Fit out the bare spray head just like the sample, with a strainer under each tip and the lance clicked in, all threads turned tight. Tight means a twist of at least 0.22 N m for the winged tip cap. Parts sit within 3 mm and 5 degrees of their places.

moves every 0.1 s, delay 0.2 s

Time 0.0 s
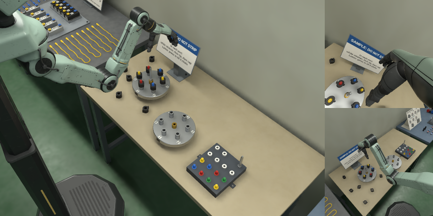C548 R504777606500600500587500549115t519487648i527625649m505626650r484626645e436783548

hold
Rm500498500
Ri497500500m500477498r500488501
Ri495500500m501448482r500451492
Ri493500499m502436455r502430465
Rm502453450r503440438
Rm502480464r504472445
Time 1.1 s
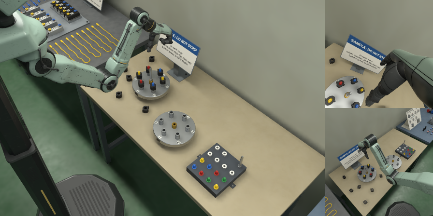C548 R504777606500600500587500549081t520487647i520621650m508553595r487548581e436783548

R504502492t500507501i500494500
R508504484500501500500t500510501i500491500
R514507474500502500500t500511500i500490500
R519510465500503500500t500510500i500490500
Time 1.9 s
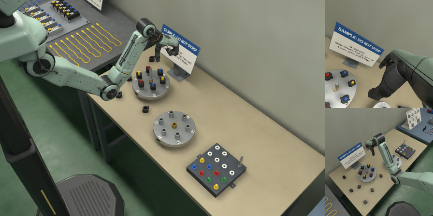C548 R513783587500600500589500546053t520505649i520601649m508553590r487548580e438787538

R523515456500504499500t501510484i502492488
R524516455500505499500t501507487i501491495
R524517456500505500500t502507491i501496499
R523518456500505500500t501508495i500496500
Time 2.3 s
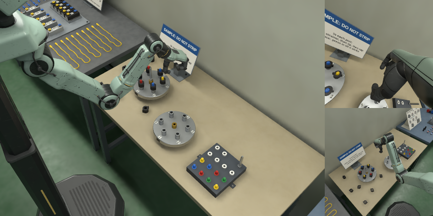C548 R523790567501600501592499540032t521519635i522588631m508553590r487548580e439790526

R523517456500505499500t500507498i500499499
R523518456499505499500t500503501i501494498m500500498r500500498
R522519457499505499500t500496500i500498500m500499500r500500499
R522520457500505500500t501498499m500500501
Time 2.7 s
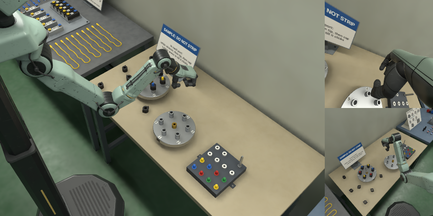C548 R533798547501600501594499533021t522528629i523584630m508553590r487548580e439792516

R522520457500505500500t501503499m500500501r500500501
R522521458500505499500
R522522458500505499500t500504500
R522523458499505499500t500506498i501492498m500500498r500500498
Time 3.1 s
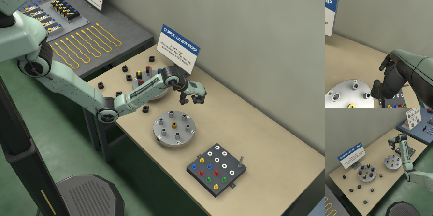C548 R542807527500600501597500526020t523528629i523582630m508552590r487548580e440793508

R521524459499505499500t500501500i500499500m500501500r499500500
R521527461500505499500t500504499i501497499m500500499r500500499
R521528462500505498500t499498501i499504501m500500501r500500501
R520531463499504498500
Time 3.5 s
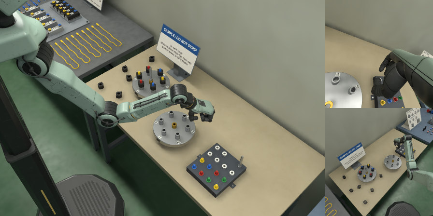C548 R551818508500600501598500519014t523532628i523578630m508553589r486548579e442792501

R518534465499504499500t500498501
R516537469500504499500t500499500i500501500
R514539474500503499500
R510538482499503499500
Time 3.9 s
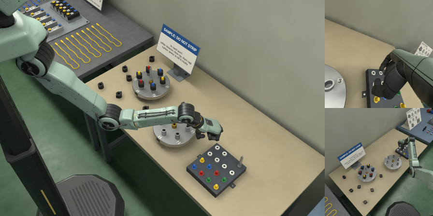C548 R560832492501600501599499512017t522531629i523581630m508552589r487548580e445789494

R506531491
R502524497
R500515501500501498500
R500508501500501499500
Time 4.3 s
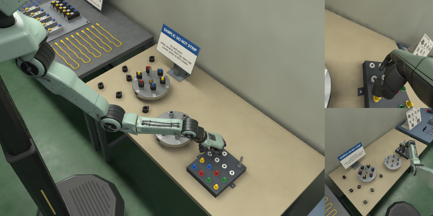C548 R563848484500600500600500509017t522531629i523582630m508553589r487548580e448786491

R500503501
hold
hold
hold
R499500499
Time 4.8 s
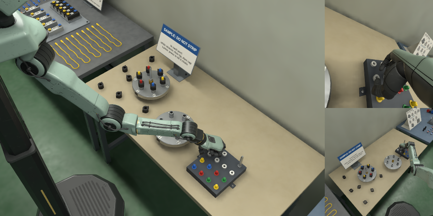C548 R563851485501600500600498508017t522531629i523582630m508552589r487548580e448786491

R499502498
R499503498
R499504499
R499504500
R500505501
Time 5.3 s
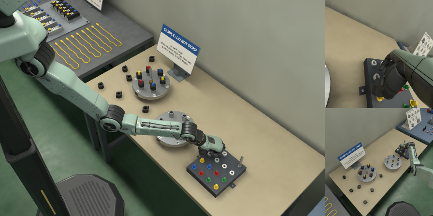C548 R563851484502600500600498508017t522531629i523582630m508553589r487548580e448787491

R500504500
R500504500
R500505500
R500505500
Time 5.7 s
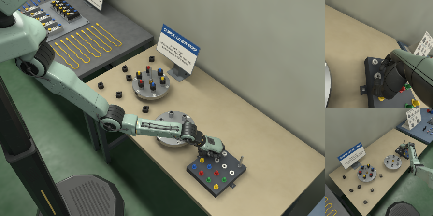C548 R563853484502600500600498508017t522531629i523582630m508553589r487548580e448787491

R500504500
R500504500
R500505500
R500500500
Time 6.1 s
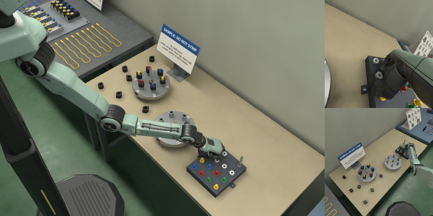C548 R563856484502600500600498508017t522531629i523581630m508553589r487548580e448786491

hold
hold
hold
hold
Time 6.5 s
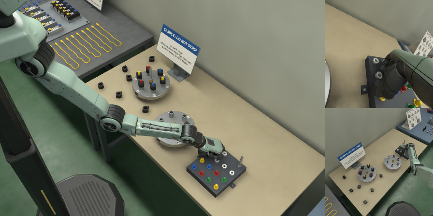C548 R563856484502600500600498508017t522531628i523581630m508553589r487548580e448786491

hold
R499501500
R498502500t500502500i500499501
Rt500505500i500495500
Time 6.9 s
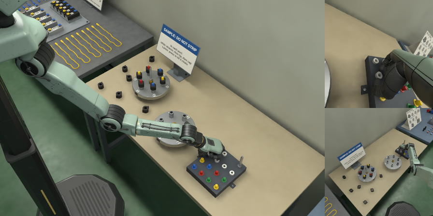C548 R563856484502600500600498508017t522531628i523581630m508553589r487548580e448786491

Rt500508500i501492500
Rt500501500i500499500
Rt500501499i500498499m500500499r500500499
Rt501502499i501498499m500500496r500500496
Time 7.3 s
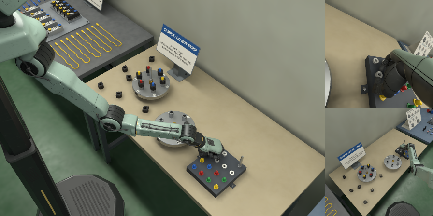C548 R563856484502600500600498508009t522536629i524576630m508552589r487548580e448786491

Rt501504499i501496499
Rt501504499i501495499m500500496r500500496
Rt500504499m500500496r500500497
Rt500505499i500496499m500500496r500500497
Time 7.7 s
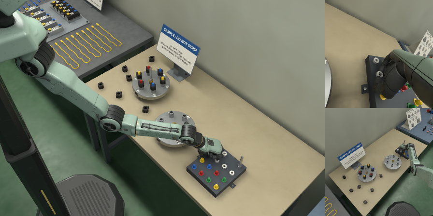C548 R562856484502600500600498508007t522538628i524575629m508553586r487548576e448787491

R500500500m500500496r500501497
R500496500i500495499m500500496r500501497
R500490500i501496499r500501497
R500480500t500501499i500498499m500500497r500501497
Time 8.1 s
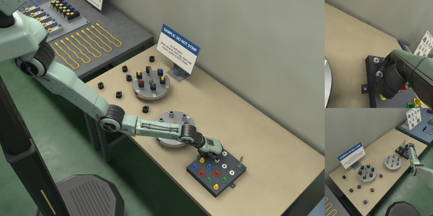C548 R562856484501600500600499508006t522539628i524575630m508553581r487549572e448787491

R498472501m500501499r500501498
R491466504r500501500
R482465508t500503499i500497499
R473469513r500501500
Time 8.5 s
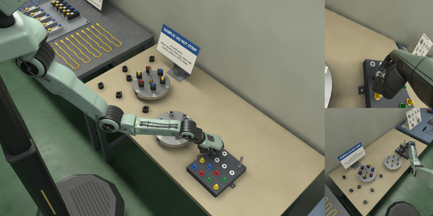C548 R561846484502600500600498508007t522538628i524575630m508553578r487550569e446788491

R466473516t501504499i501496499m500500499r500501499
R461478518t501505499i501495498m500500498r500501498
R458482520
R456485521i501494498
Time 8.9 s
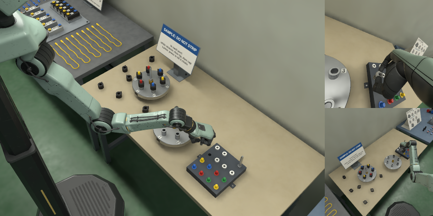C548 R549832491503600500600497508007t522538628i524575630m508554577r487551569e436795494

R455487521t500505498
R454490521
R453494522
R454498522
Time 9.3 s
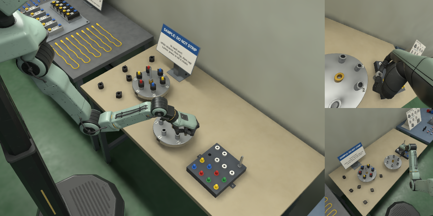C548 R529826500503600500600497508006t522538628i524574630m508554576r487552568e421803498

R456502520500499501500
R466508516
R477514511
R489515506i501495498
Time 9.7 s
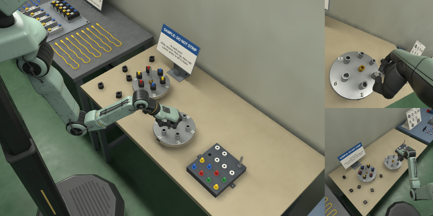C548 R510825509503600500600497509006t522539628i524574630m508554576r487552568e405808502

R497513502t500504499i500496498
R500507500t500502500i500498499
Rm500500502r500499502
Rm500500503
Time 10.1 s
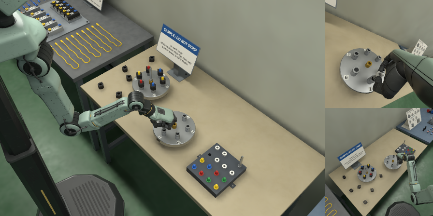C548 R506831512502600500600498509006t522538628i524574630m508554576r487552568e397809502

R500500500r500499503
hold
R500502500
R500503500
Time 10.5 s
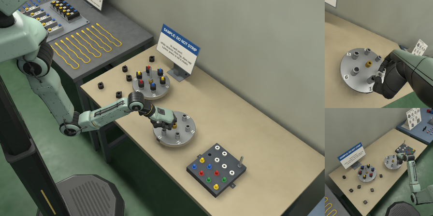C548 R506831512502600500600498509007t522538629i524575630m508554579r487551570e397809502

R500503500
R500504500m500499501
R500505500
R500504500
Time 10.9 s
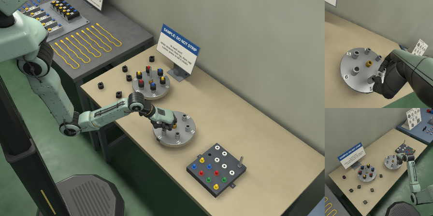C548 R506832512502600500600498509007t522538629i524575630m508554579r487551571e396809502

R500502500
hold
hold
R500507500
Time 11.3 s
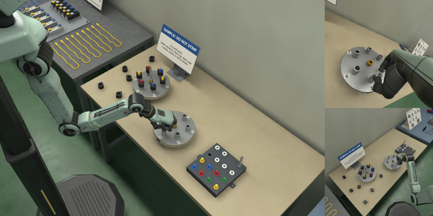C548 R506834512502600500600498509007t522538629i524575630m508553580r487551571e396809502

R500514500
R500514500
R500510500t500502499
Rt500501500i500499500
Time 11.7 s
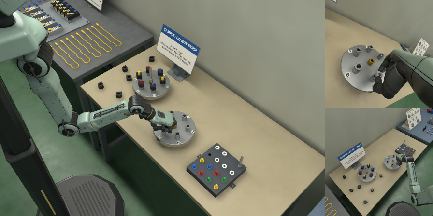C548 R506838512502600500600498509007t522538629i524575630m508553580r487551571e394810502

Rt500499500i500501500
hold
Rt500499500i500502500
Rt500499500
Rt500496500i499503500
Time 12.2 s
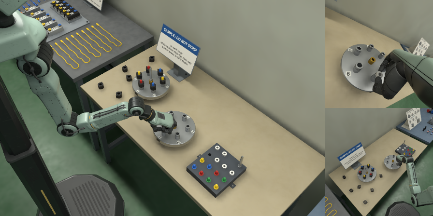C548 R506839512502600500600498509008t522537628i524575630m508553580r487551571e394810502

Rt500496501
Ri499502500
Ri500501500m500500505r500499504
Ri500502500m500500507r500499506
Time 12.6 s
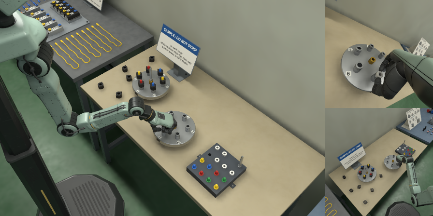C548 R506839512502600500600498509013t522533629i523578630m508553580r487551571e393810502

R500495500t501498500i500503500m500500507r500499506
R502489499m500500505r500499505
R510485494t500499500
R520484489
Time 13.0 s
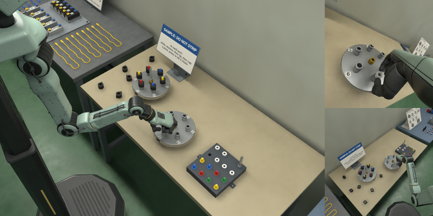C548 R506838512502600500600498509016t522532629i523581631m508552587r487549577e394810502

R532488483500501500500
R541493479
R545497477500501500500
R546500475
